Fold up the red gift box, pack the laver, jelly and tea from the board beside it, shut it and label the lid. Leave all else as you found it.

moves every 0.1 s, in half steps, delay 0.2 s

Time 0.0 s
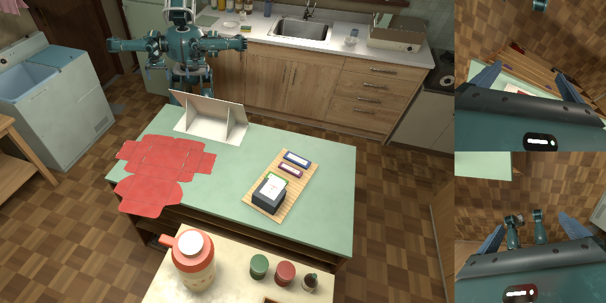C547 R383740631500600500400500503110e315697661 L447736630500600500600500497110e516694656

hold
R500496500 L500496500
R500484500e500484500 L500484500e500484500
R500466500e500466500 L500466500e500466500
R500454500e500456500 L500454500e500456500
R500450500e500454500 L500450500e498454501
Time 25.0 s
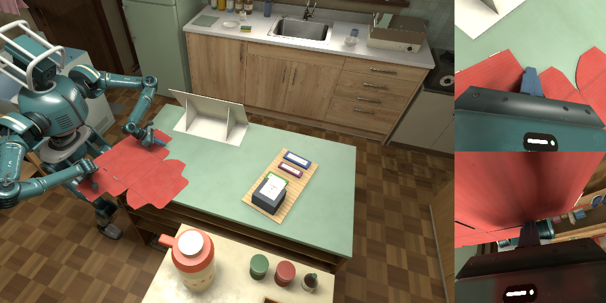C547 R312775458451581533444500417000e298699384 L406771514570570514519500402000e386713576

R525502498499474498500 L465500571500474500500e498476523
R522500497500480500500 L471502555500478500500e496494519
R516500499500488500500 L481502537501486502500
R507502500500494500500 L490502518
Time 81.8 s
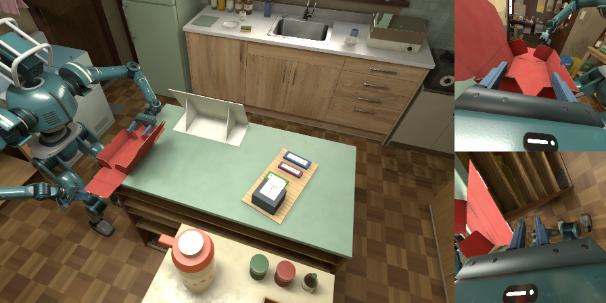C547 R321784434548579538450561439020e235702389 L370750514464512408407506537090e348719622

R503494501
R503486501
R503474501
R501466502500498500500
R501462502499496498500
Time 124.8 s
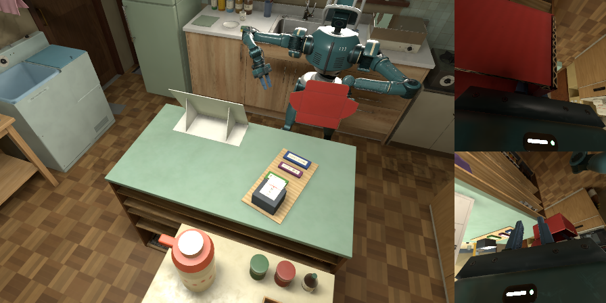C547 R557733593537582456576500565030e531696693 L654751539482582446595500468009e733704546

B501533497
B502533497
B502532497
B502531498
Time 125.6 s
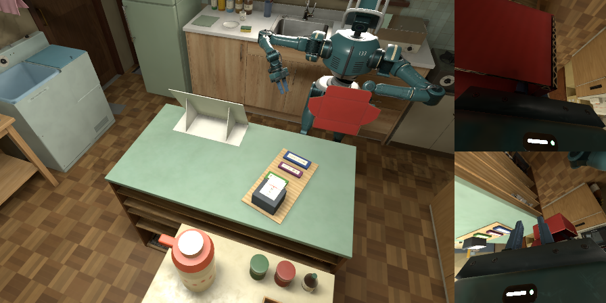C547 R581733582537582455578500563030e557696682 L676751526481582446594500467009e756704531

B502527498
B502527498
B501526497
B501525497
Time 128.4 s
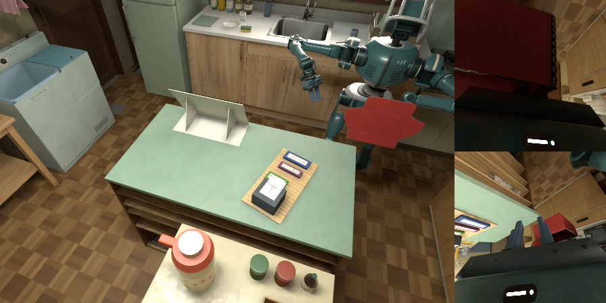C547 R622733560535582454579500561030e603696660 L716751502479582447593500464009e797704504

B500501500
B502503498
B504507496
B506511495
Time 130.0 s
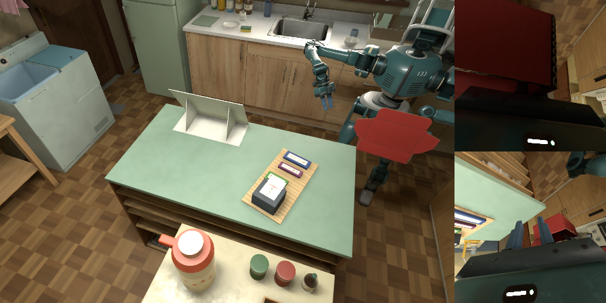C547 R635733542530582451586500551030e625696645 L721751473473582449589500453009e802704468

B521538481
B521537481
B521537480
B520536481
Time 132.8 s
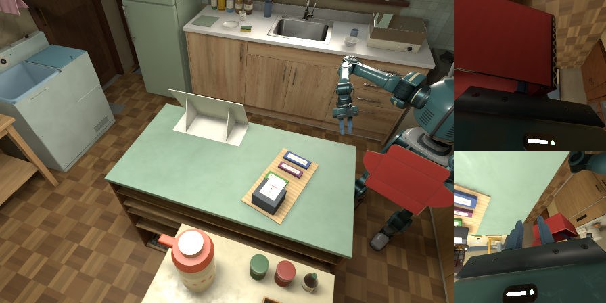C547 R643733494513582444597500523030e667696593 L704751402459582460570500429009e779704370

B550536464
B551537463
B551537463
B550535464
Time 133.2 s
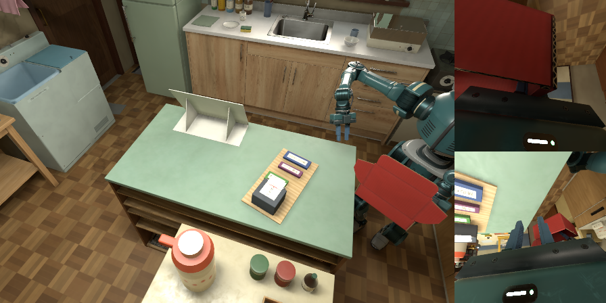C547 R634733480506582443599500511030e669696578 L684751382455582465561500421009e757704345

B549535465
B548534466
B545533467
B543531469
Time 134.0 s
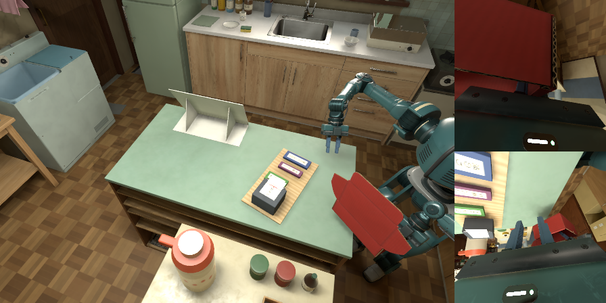C547 R616733461495582443600500491030e669696549 L645751355449582475544500410009e709704303

B521515485
B516512489
B510508493
B505504496
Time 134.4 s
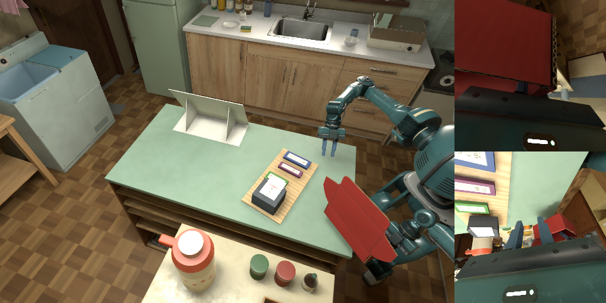C547 R610733456492582443599500486030e668696541 L634751349448582478539500408009e693704293

hold
hold
hold
hold
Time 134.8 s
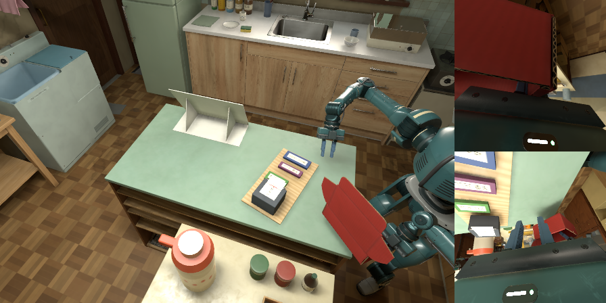C547 R609733456491582443599500485030e668696539 L631751348447582478538500408009e689704290

R496502505503494501500 L490502507500504500500
R489506512507486503503 L478504514500510500500
R481512522514476507500 L460510526501520502500
R475516531520466508506 L444514535501528502500
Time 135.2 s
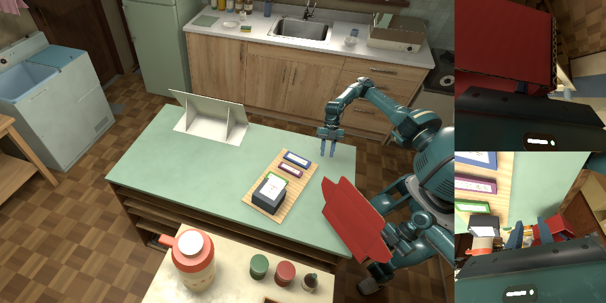C547 R609734456493583444599500488030e668696539 L630752349447582479536500407009e689704291

R471518536523460509500 L435516540500532500500
R468520538524458511507 L430518544502534499500
R466520539525458512500 L430518546503536501500
R467520541525458512507 L430518546501536502500
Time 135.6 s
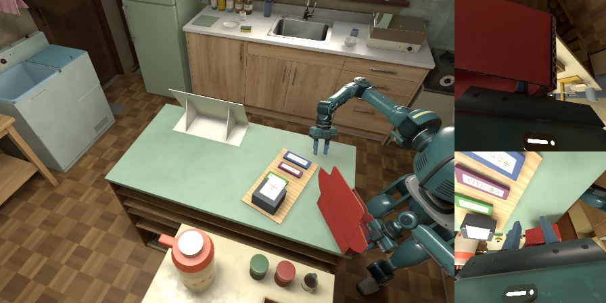C547 R603737463501590456599506514043e662694536 L618755356444582490516499401009e683705294

R469520540527458511500 L429518545501536502500
R469520540527456511507 L429518545503536501500
R466520539525456512500 L437520542503532501500
R467520541525458512507e480490484 L445522536501528502500
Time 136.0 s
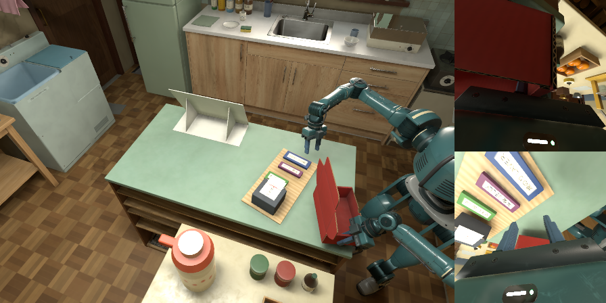C547 R597741471505596472590508542053e655692532 L604758365443582504493499400009e676706300

R470520539524460511500e484490487 L462526525500522500500
R472516533523462509506 L475530517500514500500
R478512524517472508500 L488534508
R487508516511482505500 L497534502
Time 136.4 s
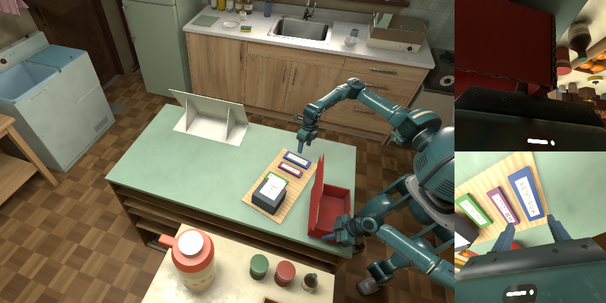C547 R590746480503600493569503572071e650691528 L592764373445582516471499404009e670708306

R496504508 L501524502
L502520499498500501500
R500502500500500500500 L502520499
R500500500500500500503
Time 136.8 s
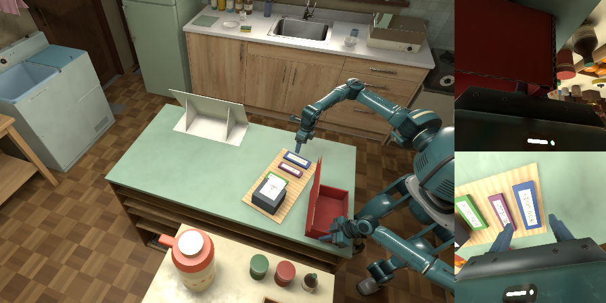C547 R587747483500600500560500580073e648691527 L591768374446583518469500405009e669711308

L501520497501500504500
R497500499
hold
hold
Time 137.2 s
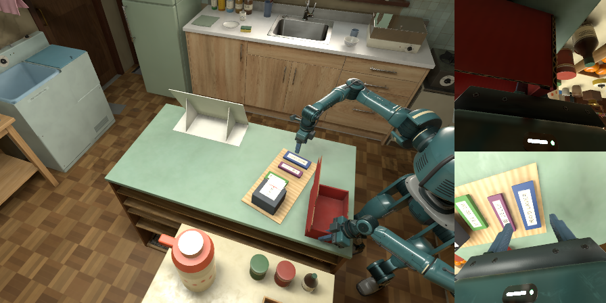C547 R587747483500600500560500580076e649691527 L591768374447583518469500405009e669711309

R497526495 L501518497501500504505
R497554492 L501518497499500503521
R498574494
R498578497 L503516498
R499572498 L508508497
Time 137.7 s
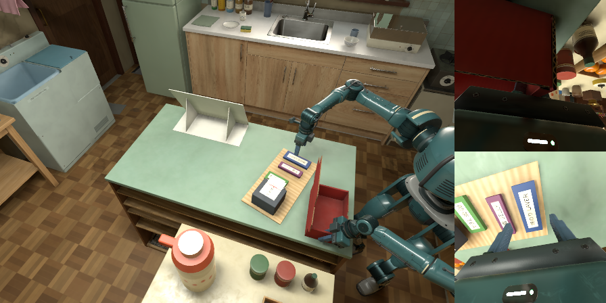C547 R587753483500600500560500580076e648692527 L591768374447583518469500405018e669711309

R499558498 L516496495
R500538500 L527474490
R500522500501500502496 L534450487
L541438485502498503500
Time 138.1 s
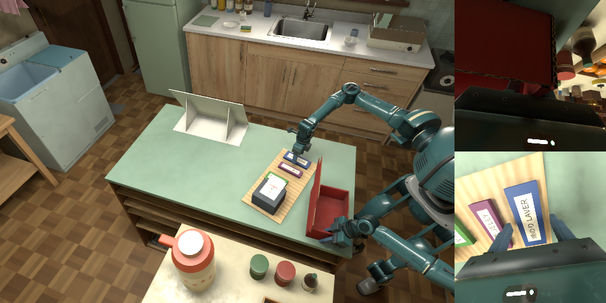C547 R587768482500600500560500580076e646696526 L593768374447583517469500405030e670710307

R500502500500500500496 L542440484503496501500
R500500500500500500496 L538448482507488496500
R500500500500500500496 L536458479512480492500
R500500500500500500496 L535472472518470488500
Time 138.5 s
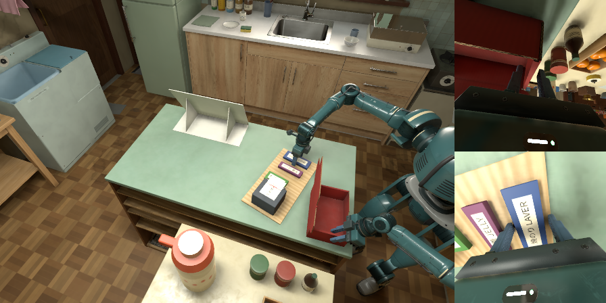C547 R587771482500600500560500580071e646697525 L601756370445582518470501405030e676705300

R500500500500500500496 L532482469522464486500
R500500500500500500496 L530486469525460483500
R500500500500500500496 L530488469525458483500
R500500500500500500496 L530490469525458483500
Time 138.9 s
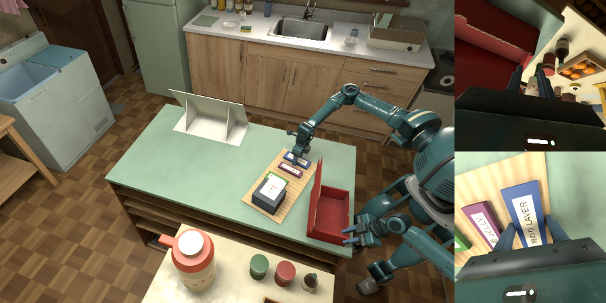C547 R587771482500600500560500580063e646697525 L608749365448584517491514401030e682702295

R500500500500500500496 L530490469525458483500
R500500500500500500496 L530490469527458482500
L530488469525458483500
R500500500500500500496 L530488469525458483500
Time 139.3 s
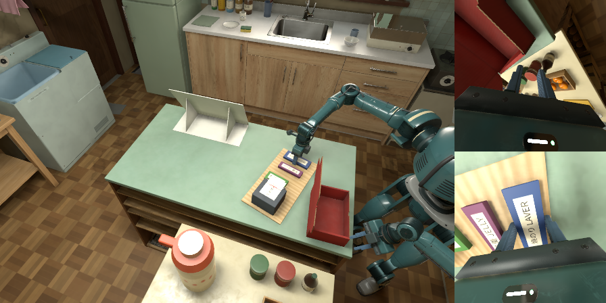C547 R587771482500600500560500580056e646697525 L615746358454587518524532408030e689703290

L530488469525458483500
R500500500500500500505 L528490467525458483500e539492484
L528490467525458483500e541490482
Re498496497 L531490467527458482500
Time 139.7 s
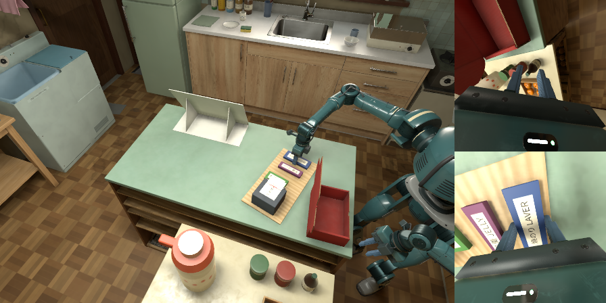C547 R587771482500600500560500580055e646697525 L621744351459589521555543429030e697703286

L530488469525458483500
L528486470525458483500
L530492469525460483500
L530488466525458483500
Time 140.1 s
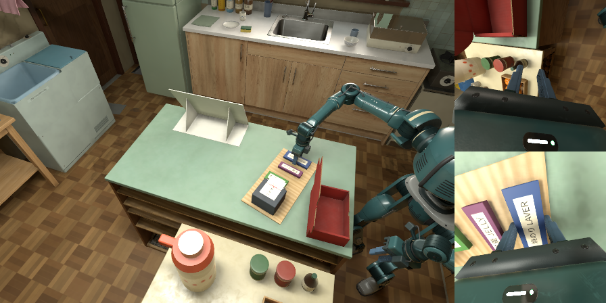C547 R587770482500600500560500580055e646696525 L627741344462589526579545459030e707700282

L530488469525458483500
L530490469525458483500
L530488469525458483500
L530488469525458483500
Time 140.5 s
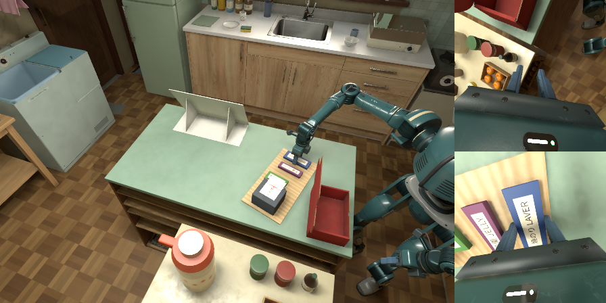C547 R587771482500600500560500580055e646696525 L634739337465588532592539494030e717700280

L530488469525458483500
L530488469525460483500
L530488469525460483500
L528490470523460485500
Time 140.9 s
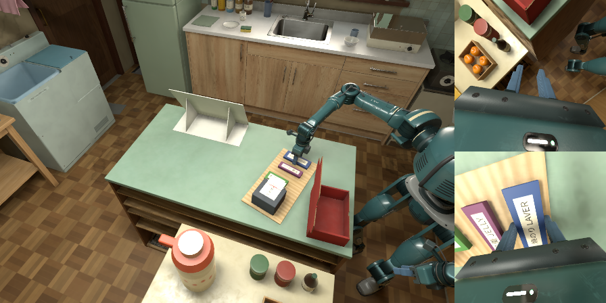C547 R587771482500600500560500580055e646696525 L640736330465586537592525531030e728699279

L525492472522462486500
L519494478517472489500
L513494487512482492500
hold
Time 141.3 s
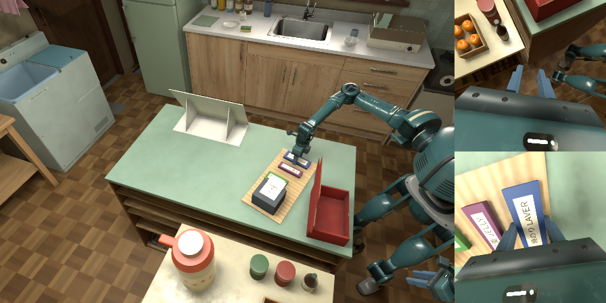C547 R587771482500600500560500580055e646696525 L646734323463583542580506559030e739698280

L501500497
hold
hold
hold
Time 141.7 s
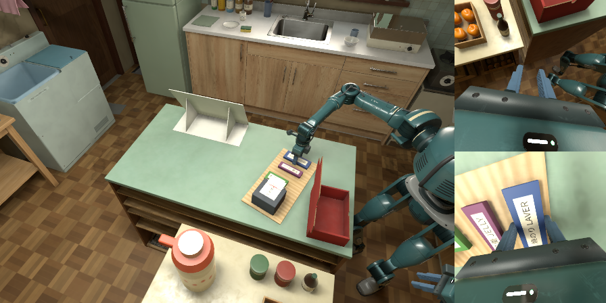C547 R587771482500600500560500580055e646696525 L648733321462582543575500566030e742698280

hold
L501500502
R501500502
hold
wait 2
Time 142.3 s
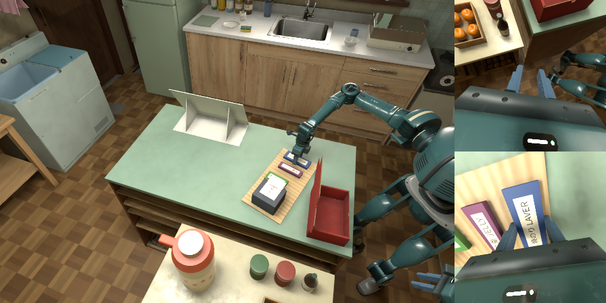C547 R587771482500600500560500580055e646696525 L648733321462582543576500565030e742698280

R502486499
R504470499
R516454495500498500500
R533446488500496500500
R562450481500494500500
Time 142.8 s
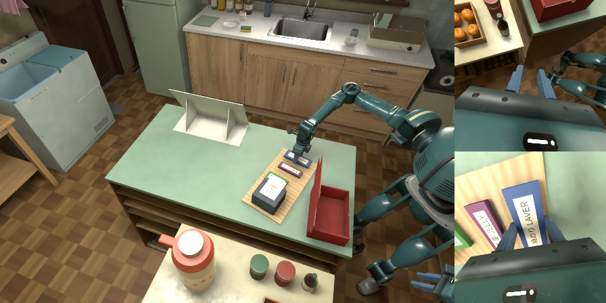C547 R587769482500600500560500580055e647695526 L648733321462582543576500565030e742698280

R588458473499494498500
R599462468499492498500
R602462466501492497500
R601462464501492497500
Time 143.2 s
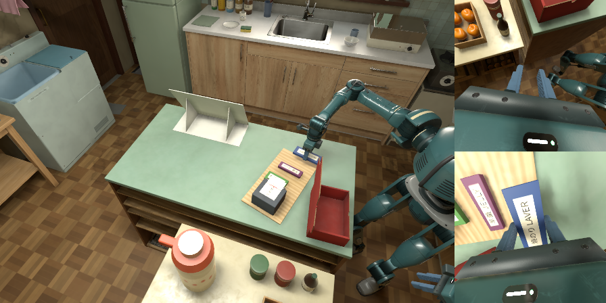C547 R600757478499600500557500582055e653694531 L648733321462582543576500565030e742698280

R597464465499492498500
R585470458499492498500
R569474452501492497500
R551478443501492497500e463478477 L500500500
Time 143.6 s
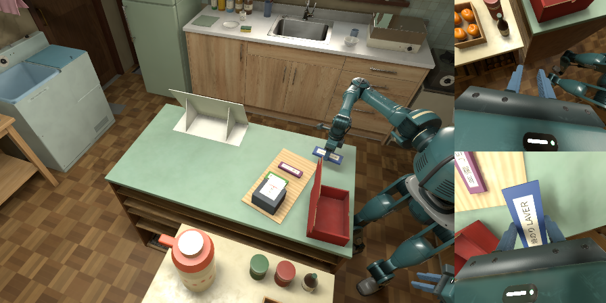C547 R621749471499600500552500585055e660694535 L648733321462582543576500565030e742698280

R535484434501494497500e447466463
R517488424499494498500
R498494417500494500500
R483500408500494500500
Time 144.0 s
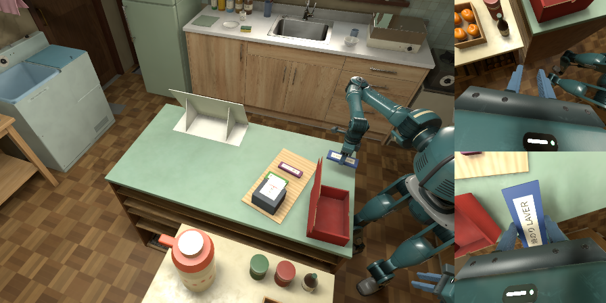C547 R632744458500600500547500588055e653690530 L648733321462582543576500565030e742698280

R468504401500494500500
R461504397500494500500
R459506398498494501500
R458506396498494501500e453490399
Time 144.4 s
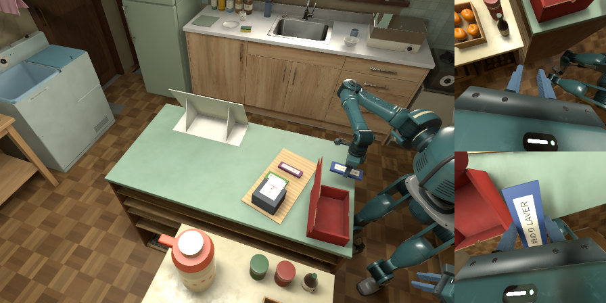C547 R629744438500600501543499590055e636684513 L648733321462582543576500566030e742698280

R457506394498494501500e461492397
R457506394e468498394
R458506396498494501500e477504396 L500500500
R457506394499494503500e485504397
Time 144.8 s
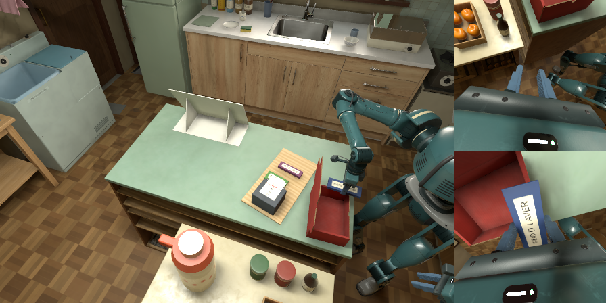C547 R621745416501600501539499592055e625682490 L648733321462582543576500566030e742698280

R454506398499494503500
R454510415
R454512437497496502500
R457514468
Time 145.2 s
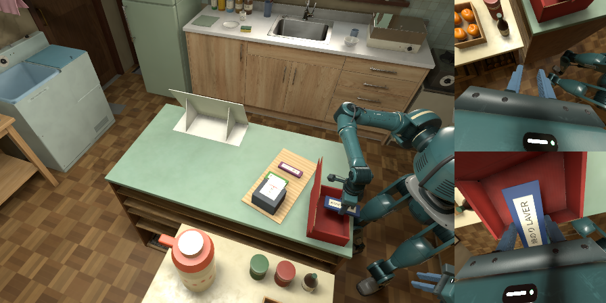C547 R612746393501600501535499594055e621683467 L648733321462582543576500566030e742698280

R467514498
R478510507
hold
hold
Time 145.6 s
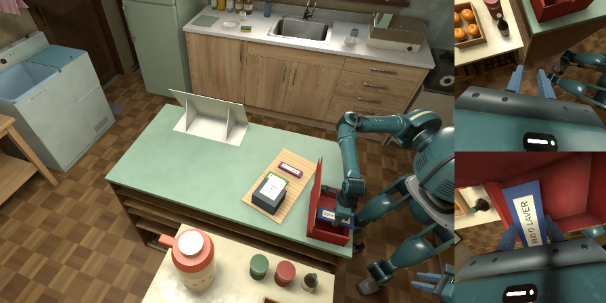C547 R604749385500600500534500594055e621687458 L648733321462582543576500565030e742698280

hold
R494506502500498500500
R488516501500494500500
R486532500500494500500
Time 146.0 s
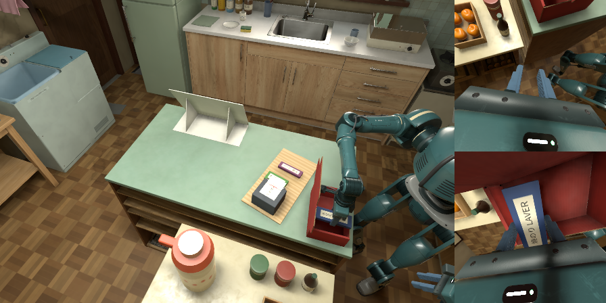C547 R603750385500600500534500594055e621687458 L648733321462582543576500565030e742698280

R487544502501494502500
R489556502
R493560500500498500500
R492558503
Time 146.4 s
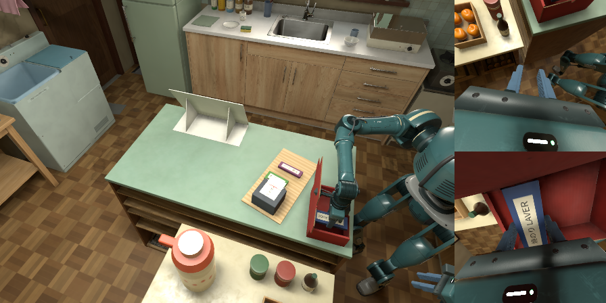C547 R600756386500600500530500595055e621691457 L648733321462582543576500565030e742698280

R489548505
R492536503
R496526501
R499514498
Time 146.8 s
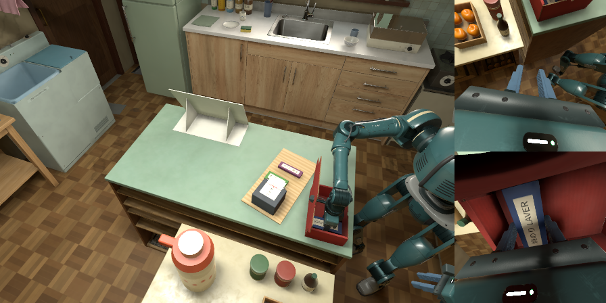C547 R598768386500600500529500596055e620697456 L648733321462582543576500565030e742698280

hold
hold
hold
hold
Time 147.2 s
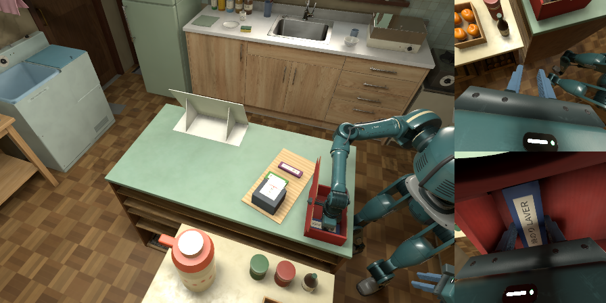C547 R598772386500600500529500596055e620699456 L648733321462582543576500565030e742698280

R500498500500500500510
R500498500500500500508
hold
hold
R500498500
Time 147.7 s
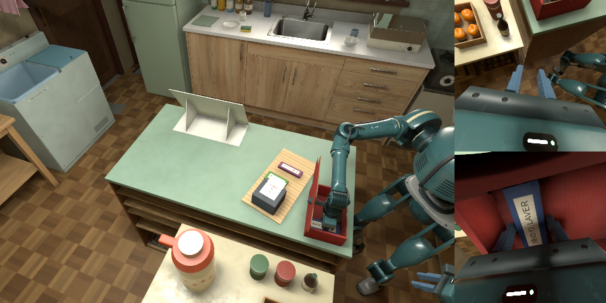C547 R598772386500600500529500596063e620699456 L648733321462582543576500565030e742698280

R500486500
R500470500
R500444500
R504422499
R524412496
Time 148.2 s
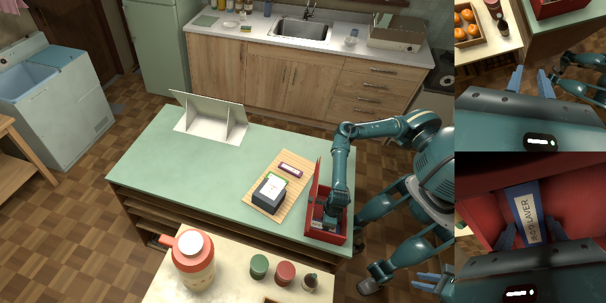C547 R598769386500600500529500596063e620697456 L648733321462582543576500565030e742698280

R542416499
R545432525500502500500e503452537
R541448559501504497500
R536458587501506497500
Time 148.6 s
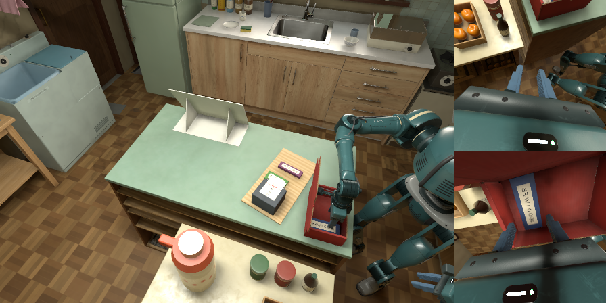C547 R601753386500600500529500596063e621688459 L648733321462582543576500565030e742698280

R531462597501506497500
R529462603502506499500
R529464603502506499500
R529466603501506497500
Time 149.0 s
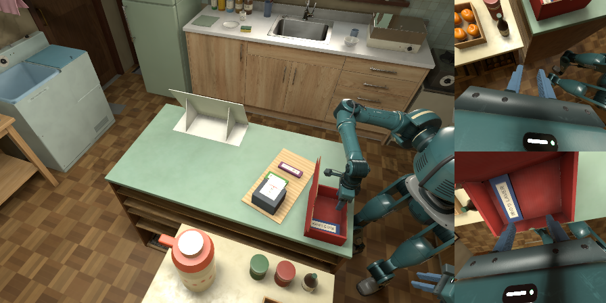C547 R610740402500600500532500595063e622681476 L648733321462582543576500565030e742698280

R528464601499506498500
R529464603500506500500e548492598
R529464603502506499500e553496592
R522470596501506497500e555506583
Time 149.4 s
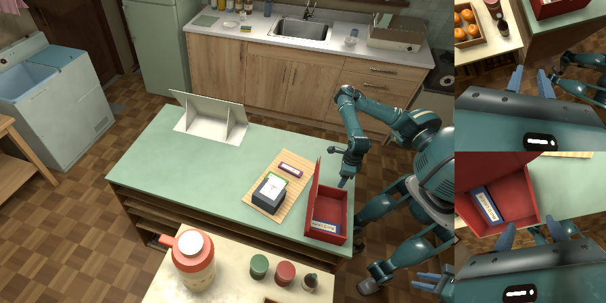C547 R616732424499600499536501593063e629679499 L648733321462582543576500565030e742698280

R511476589501506497500
R498484580502506499500
R483492569502506499500
R464504555502506499500
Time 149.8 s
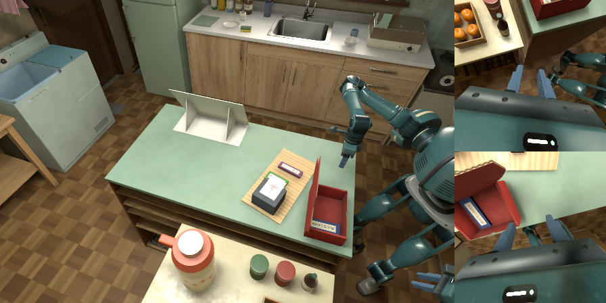C547 R621725445500600499541501591063e641680517 L648733321462582543576500565030e742698280

R450514545500508500500
R433526532500508500500
R419534522500508500497
R406542514501506502500e476502478
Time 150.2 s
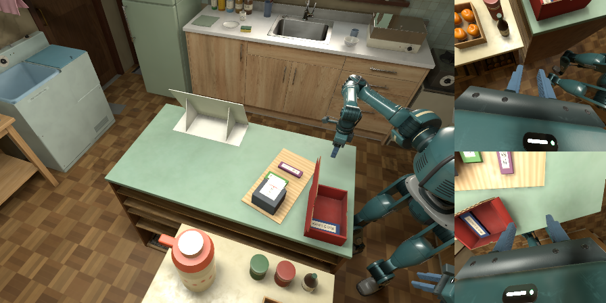C547 R615726458500600500545500589063e647684525 L648733321462582543576500565030e742698280

R401546510501506502500
R397548508501508502500
R397548508501508502500
R401546506501508502500
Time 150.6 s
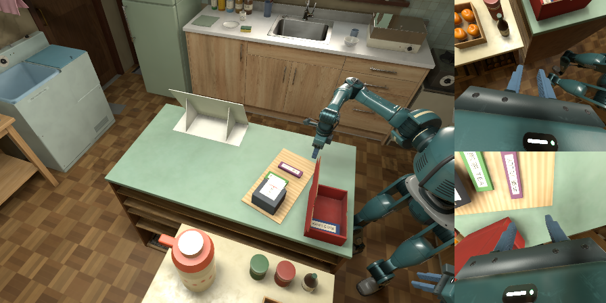C547 R596734462500600500550500587060e642686520 L648733321462582543576500566030e742698280

R407542504499506503500
R428532504499504503497
R454520504499504503500
R478508500
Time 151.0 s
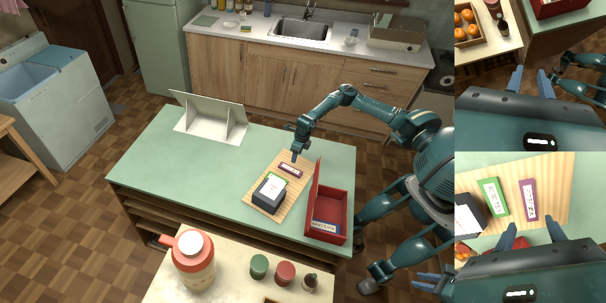C547 R575744463501600500555499584060e633689510 L648733321462582543576500566030e742698280

hold
R499500498501500502500
hold
hold
